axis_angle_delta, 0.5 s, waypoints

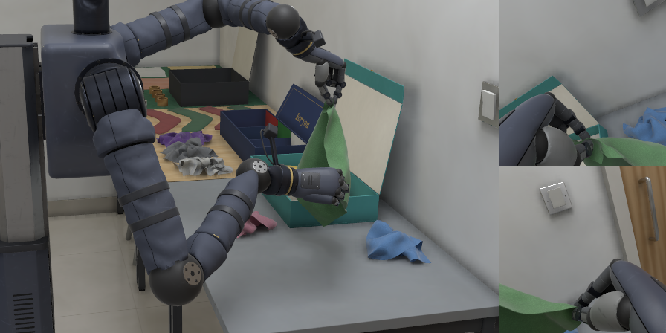R 562 -99 1005, 68 56 -47, 71 -66 25, 0, tips 13 41 126, 17 50 125, 6 45 63, -10 43 56, -22 42 51. L 581 36 1168, 13 4 -99, -95 -27 -13, 0, tips 16 -42 123, 16 -54 124, 7 -45 63, -10 -43 56, -22 -42 51. Base. Camera -38 -1567 1556, 25 92 -31, 97 -25 2

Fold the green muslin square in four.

right position: 0.8 -2.8 2.1; rotation: -0.81 0.26 0.53 15.3; thumb: 0.4 2.2 -0.8; index: 0.4 -1.9 -0.8; middle: 0.0 0.0 0.1; ring: 0.0 0.0 0.0; little: 0.1 -0.1 0.1
left position: 0.6 0.2 -0.9; rotation: 0.02 -0.14 -0.99 8.1; gripper: 0.0; thumb: 0.1 -1.2 -0.5; index: 0.2 1.2 -0.5; middle: 0.0 0.1 0.1; ring: 0.0 0.0 0.0; little: 0.1 0.0 0.1
base: 0.0 0.0 -0.1
